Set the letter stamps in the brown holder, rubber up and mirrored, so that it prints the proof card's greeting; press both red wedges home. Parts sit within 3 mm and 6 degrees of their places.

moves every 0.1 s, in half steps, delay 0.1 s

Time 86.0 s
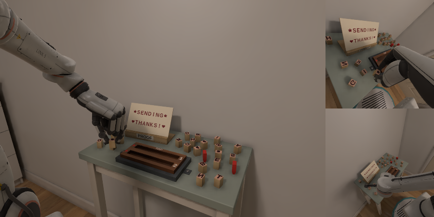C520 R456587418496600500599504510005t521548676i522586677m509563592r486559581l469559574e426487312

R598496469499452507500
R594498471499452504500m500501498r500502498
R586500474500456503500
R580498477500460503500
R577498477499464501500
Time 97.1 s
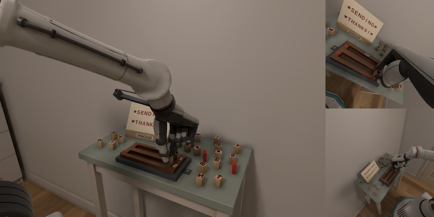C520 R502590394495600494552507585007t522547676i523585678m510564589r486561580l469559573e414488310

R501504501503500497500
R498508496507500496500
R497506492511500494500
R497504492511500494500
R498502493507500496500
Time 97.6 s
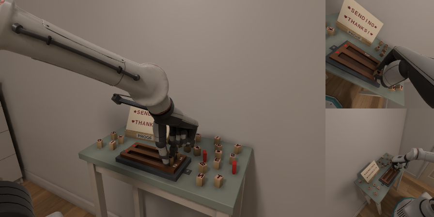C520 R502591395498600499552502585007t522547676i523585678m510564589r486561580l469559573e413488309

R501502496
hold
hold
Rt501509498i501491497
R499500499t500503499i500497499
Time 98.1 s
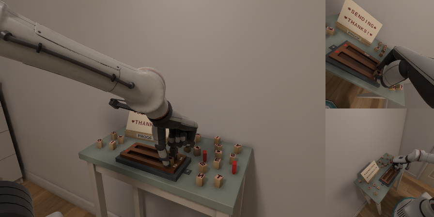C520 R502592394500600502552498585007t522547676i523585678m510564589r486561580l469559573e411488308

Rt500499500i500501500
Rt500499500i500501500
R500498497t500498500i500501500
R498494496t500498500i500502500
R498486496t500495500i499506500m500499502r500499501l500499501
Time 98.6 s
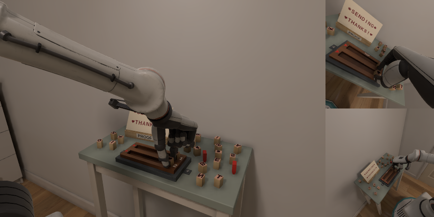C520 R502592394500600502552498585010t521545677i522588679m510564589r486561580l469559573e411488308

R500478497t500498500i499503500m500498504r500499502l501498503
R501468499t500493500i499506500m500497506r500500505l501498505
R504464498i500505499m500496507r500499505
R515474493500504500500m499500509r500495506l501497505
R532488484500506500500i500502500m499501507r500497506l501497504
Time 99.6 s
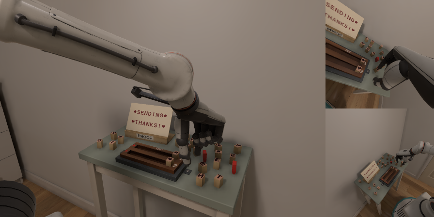C520 R521583384499600501561499579022t521536677i522598678m509561604r486556592l470555583e415487313

R577510460499512499500
R553520470499510499500
R529530484497506497500
R513528493
R503518497
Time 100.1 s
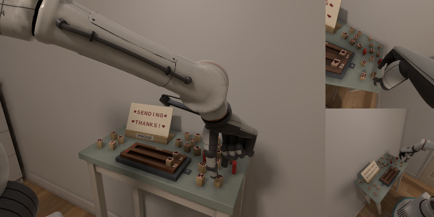C520 R537589376499600500568500574022t521536677i522597678m509562605r486557594l470555585e427486318

hold
R497502500
hold
hold
hold
R499500501t500502499i500497499
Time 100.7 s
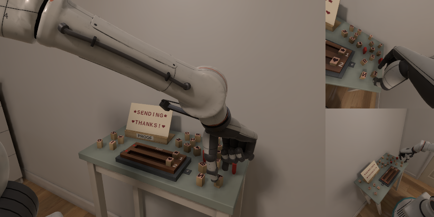C520 R537590376500600500568500573022t521536677i522597678m509562605r486557594l470555585e428486319

R497504503500498500500t500504499i500495499m500500497r500501497l501501497
R497508503t500501500i500499500m499500500r499500500l501500500
R499508501t500502500i500498500m500500498r500500498l500500499
R500508500i500498500m500500497r500500497l500500498
R501508499t500502500m500500496r500500496l501501496
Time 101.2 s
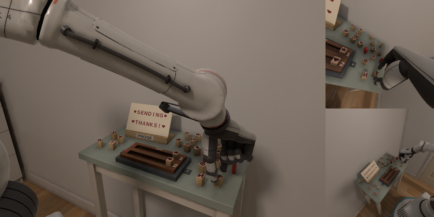C520 R536592377500600500567500574017t522539676i522594678m509562602r486557591l470556582e429486319

R501508499t500499500i499500500m500500503r500500502l501500502
R499508499t500502500i500498500m500500502r500500501l500500501
R499508499i500497500m500500504r500500504l500499503
R499508499t500508500i501491500l500500502
R499508499t500509501i501490501
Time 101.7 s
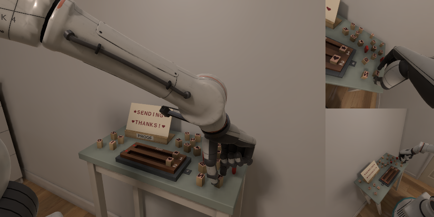C520 R537595376500600500567500574013t522542676i522591678m509561605r486557593l470555583e430487319

R499510499t500499501i500499500
Rt500501499i500498498m500500497r500500497l501500498
R500504500m500500496r500500496l501500496
Rt500506499i500494499m500500495r500500496
Ri500495500m500500496r500500496l500501497
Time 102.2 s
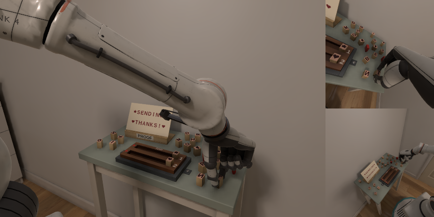C520 R537597376500600500567500574008t522545676i523585677m509562602r486557591l470556582e430487319

Rm500500496r500501497l500501497
R499494499t500509498i501492498m500501497r500501497
R499484499t501512497i502488497m500500496r500501496l500501497
R493464504500498500500t501513497m500500496r500501496l501501497
R482442510499496501500m500500496r499501496l501501497
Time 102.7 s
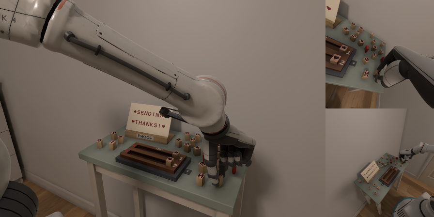C520 R536593377500600500567500574006t521546677i522584678m509562595r486558585l470558576e428486319

R461428524496494504500m500500496r499501496l500501497
R436424539492490506500m500500496l500501497
R417440550490488507500
R405460556489486509500m500501497r500502498l500501499
R401480558488486510500
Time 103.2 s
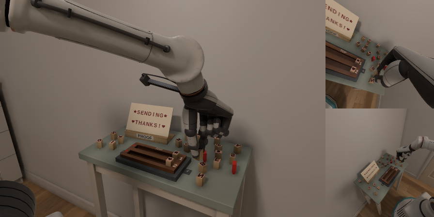C520 R520577386497600494561507579006t521546677i523584679m509563590r486559581l469559573e418487314

R403496556488486510500
R415510549490486510500
R440526534495490506500
R464542521497494506500
R483552509
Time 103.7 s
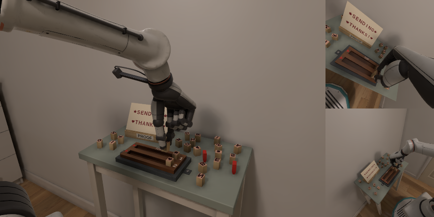C520 R498581398492598483551519584006t521546677i523584679m510564589r486560580l469560572e417487310

R496546502
R499530499
R501514499
hold
hold
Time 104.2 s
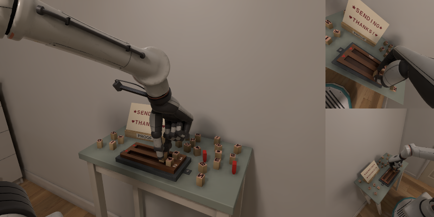C520 R497588398491598483550519584006t521546677i523584679m510563589r486560580l469560572e419487312

R499498499
hold
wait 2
R503500497501502499500
R505502494506504497500
R507504493508504497500
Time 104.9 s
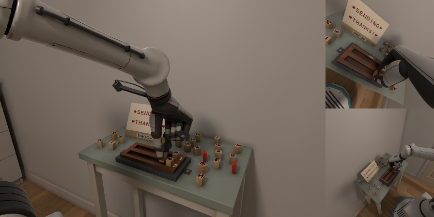C520 R498588398492598484551518584006t521546677i523584679m510564589r486560580l469560572e418487311

R504508496
R501510501
R499508499507500496500
R498506493514500491500
R495504487519500488500
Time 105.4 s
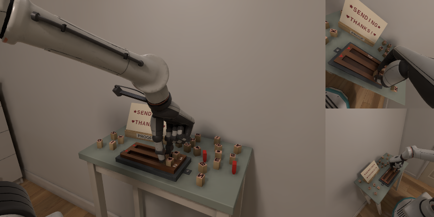C520 R499591398493599489553513584006t521546677i523584679m510564589r486560580l469560572e417487310

R494506486519500488500
R497504489513500493500
R500504494
Rt502511497i502487496
R501500499500500500500
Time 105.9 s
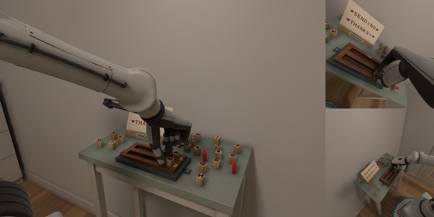C520 R498592396501600502553497585006t521547677i522585679m510563589r486560580l469560572e409489305

hold
hold
R499500499t501508498i501491497
Rt500503499i500497499
Rt500499500i500501500
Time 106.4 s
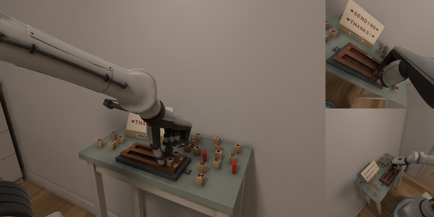C520 R498592396501600502553497585006t521547677i523585679m510564589r486560580l469560572e409489306

R500498500t500499500i500501500
Rt500498500i500501500
R501494499t501498500i500502500
R501486499t500495500i499506500m500499503r500499502l500499502
R499474499t500498500i499503500r500497504l500500504
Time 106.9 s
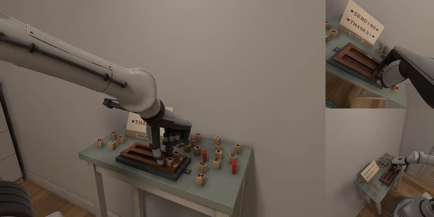C520 R498591396501600502553497585011t521544677i523588679m510563589r486560580l469560573e409489305

R496458502t500494500i499506499m500499509r500498509l501497506
R489448503499500499500t500494500i499506499m500499507r500500506l502496505
R465462511497498494500t500495500r500499504l501497505
R437482520496496493500t500498500i500502500m499500503r500500503l501499505
R417496529494496492500m499500503r500500503l500501504
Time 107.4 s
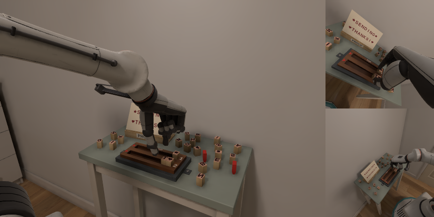C520 R493582398504600501552497585022t521536677i521597678m510562598r486557589l469555581e405491300

R412498535493496490500m500500503r500500503l501500503
R410500536493494490500m500500503r500500503
R412500538494494492500m500500503
R412502541493496493500m500500503r500500502
R415502552491496492500m500501503
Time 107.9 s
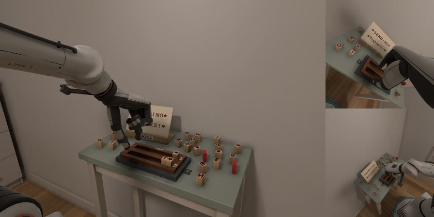C520 R469581406515599494549498587022t521536677i522597678m509561603r486558593l470555585e411494285

R420502567493494490500
R432502584493494490500
R445502602493494490500
R457502616494494492500
R462502621494496492500
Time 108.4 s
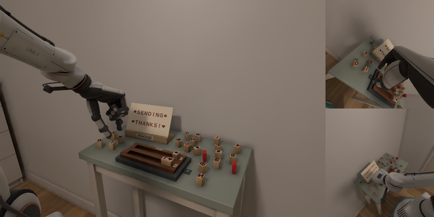C520 R451581429526596487545499589023t521536677i522597678m509562605r486557594l470555585e426488303

R472502622495496490500
R486502625495494490500
R510500620497494492500
R534498615498496493500
R550500602501498496500
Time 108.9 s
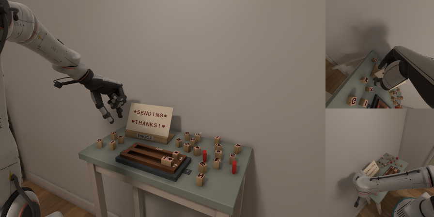C520 R447581462536592482541502591023t521536677i522597678m509562605r486558594l470555585e424489340

R549502579
R538504553
R522508523
R510508504504498498500
R506502497
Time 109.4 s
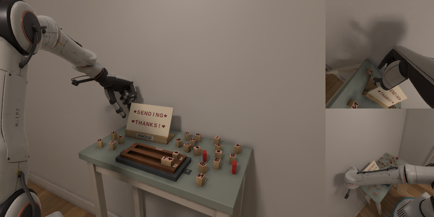C520 R456584479537591483541501591023t521536677i522597678m509562605r486558594l470555585e425496358

hold
R503498497
hold
hold
hold
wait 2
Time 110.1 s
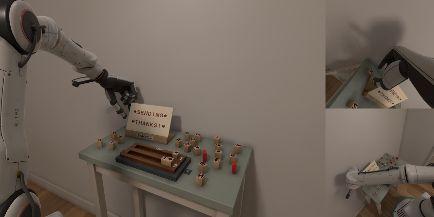C520 R456584479537591483541500591023t521536677i522597678m509562605r486558594l470555585e425496357

R501496496
hold
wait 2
R501506501
R504512504
R507518507
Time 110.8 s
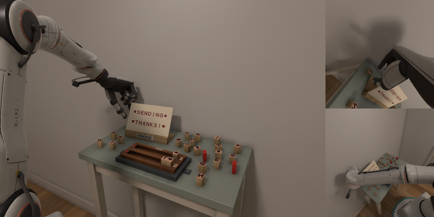C520 R456584479537591484541500591023t521536677i522597678m509562605r486558594l470555585e425496357

R509520508500502500500
R506520505
R501514501
R500508497
hold
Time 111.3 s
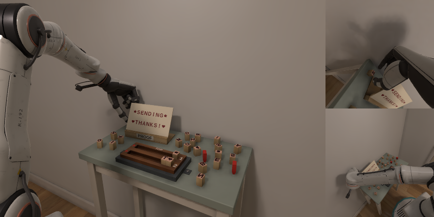C520 R458590481537591483542500591023t521536677i522597678m509562605r486558594l470555585e426498361

hold
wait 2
R499500499t500503499i500498499r500500499
R499504499t500505499i500496499m500500497r500500497l500501497
R499508499t500501500i499500500m500500501r500499500l500501500
R499508499t500502500i500498500m500500499r500500499l500500499
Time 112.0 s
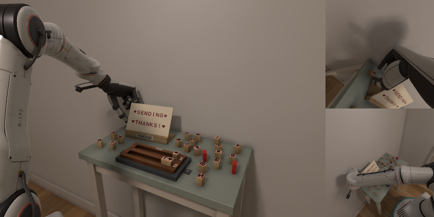C520 R458591481537591483541500591019t521538676i522595677m509562604r486558593l470555584e426498361

R499508499501498501500t500502500m500500497r500501497l500500498
R500506497m500500495r500500496l500500496
R501506499500500500500t500499500i500500501m499500503r500500502l500500502
R501508499t500501500i499500500m499500504l501500503
R500508497t500503500i500498500m499500500r499500500l501500500
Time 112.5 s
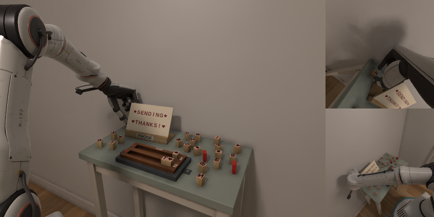C520 R457593481537591483541500591016t521540676i522594678m509562601r486557590l470556581e426498362

R500506497i500495500m500500501r500500501l500500501
R500508497t500508500i501491500m500500502
R500508497t500503500i500495500r500500502
R500506497t500503499i500497499m500500499r500500499l501500499
Rt500502499i500498499m500500496r500500496l501501496
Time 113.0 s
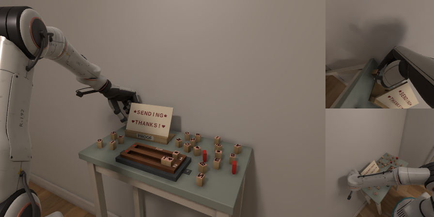C520 R458596481537591483541500591008t521546676i522588678m509562605r486557593l469556584e426499363

Rt500503499i500497499m500500495
Rt500503500i500498500m500500495r500500496l500500497
Rm500500496r500501497l500500497
R500492497t501507499i501495499m500500497r500501497
R500482497t501510497i501491497m500500496r500501496l500501497
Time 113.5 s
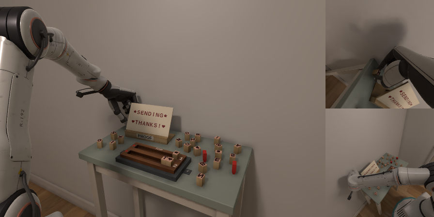C520 R457597481537591483541500591007t521546676i522587678m509562599r486557588l470556579e426499363

R500462497t501510497m500500496r499501496l501501497
R500440497t501510497i501490497m500500496r499501496l501501497
R493438485m500500496r500501496l500501497
R481456465m500501496r500501497
R469478440m500501497r500502498l500501498
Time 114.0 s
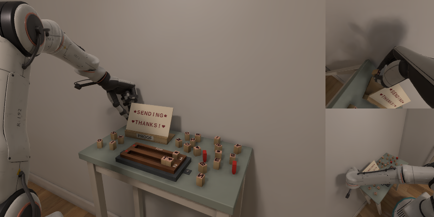C520 R456585479537591484541500591005t521548676i522586678m509562592r486559581l469558574e425495356

R458490416
R465496398
R484498386
R504500377m500501499r499501499
R522500372
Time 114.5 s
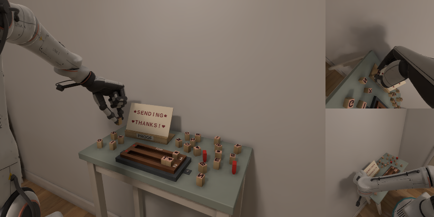C520 R449583453538591485540499592006t521548676i522586678m509563590r486561580l469559573e425487330

R535500370
R542498374
R553500385
R568500405
R584500420496502502500
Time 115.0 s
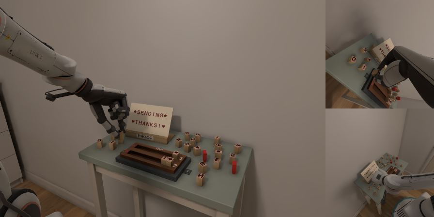C520 R459583423537592485540499592006t521548676i522586678m509564589r485561580l469559573e426488303

R597498432493502502500
R602498442489502503500
R600498446483504509500
R588504454480504509500
R563516469482504508500
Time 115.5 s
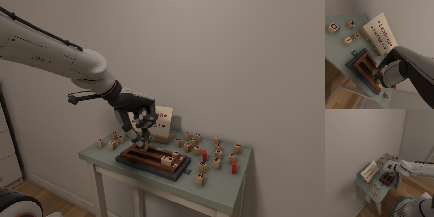C520 R484583405532592477541508591006t521548676i522586678m509564589r485561580l469559572e416490296

R536522482487504505500
R515520493
R504514498
hold
hold
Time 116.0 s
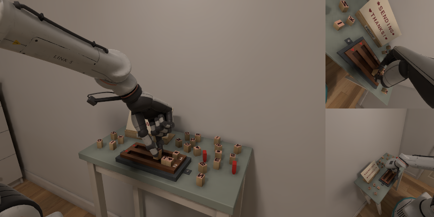C520 R492588400527591468542518589006t521548676i522586678m509564589r485561580l469559572e418488304

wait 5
R500500500
hold
R501500499
R501500499
hold
hold
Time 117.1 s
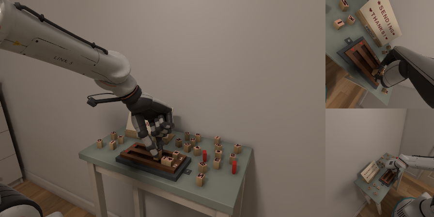C520 R493588400527591468543518589006t521548676i522586678m509564589r485561580l469559572e418488304

R504500496
R507500493503502500500
R508502491
R507502493501502499500
R503502497
R501504501
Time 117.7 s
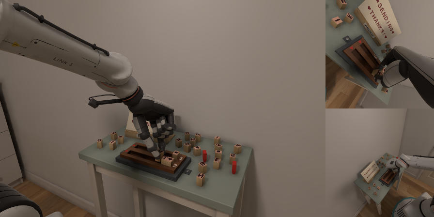C520 R494589399527591469544517588006t521548676i522586678m509564589r485561580l469559572e417488304

R503508503
R503508500504500498500
R498506496511500494500
R495506490518500490500
R494508489519500488500
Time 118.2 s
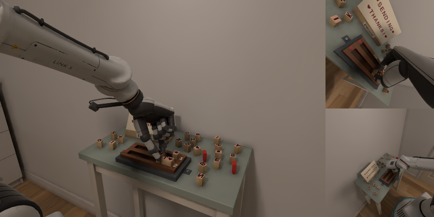C520 R494591399530592474545511589006t521548676i522586678m509564589r485561580l469559572e415489300

R494506489517498491500
R497506492510498495500
hold
hold
hold
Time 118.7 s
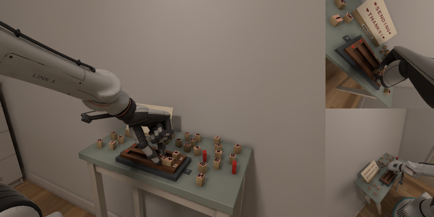C520 R494592398536592484544499590006t521548676i522586678m509564589r485561580l469559572e412490296

R500500500t500508498i501492498
Rt500504499i500496499
Rt500499500i500501500
hold
R501498499t500498500i500502500
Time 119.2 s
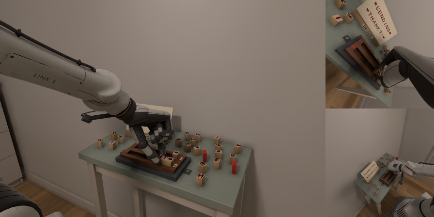C520 R494593398536592483544499590008t521547676i522588678m509564589r485561580l469559572e412490296

R501494499t501498500i500502500
R501486499t501497500i500503500
R501476499t500497500m500500503r500499502l500499502
R503458500t500493500i500506500m500497506r501496505l501497504
R511446503t500493500i499505500m500498511r501496506l501497507
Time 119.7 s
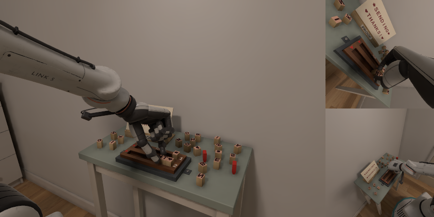C520 R494590398536592483544499590013t522543676i522591678m509564590r485561580l469559573e411491295

R533460509i499504500m500500507r500498508l501499504
R558482517m500501506l501500503
R587496524500502500500l501500502
R607498530t500499501m499500503r500500503l500500502
R613500532501506501500m499500503r500500503l500500502
